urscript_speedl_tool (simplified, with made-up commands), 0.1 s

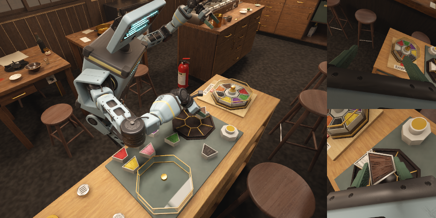R 184 742 766, 64 74 20, 30 0 -95, 58. L 339 473 1359, 70 57 -42, -51 -1 -86, 110. Base. Camera 855, -3 68 73, 100 4 0

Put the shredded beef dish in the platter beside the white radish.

right: speedl(in_tool([-0.067, -0.195, -0.011, -0.41, 0.00, 0.42]), a=5)
right: rq_move(140)
left: speedl(in_tool([0.000, 0.000, 0.000, 0.00, 0.00, 0.00]), a=5)
left: rq_move(0)
set_base([0.000, 0.000, 0.00])
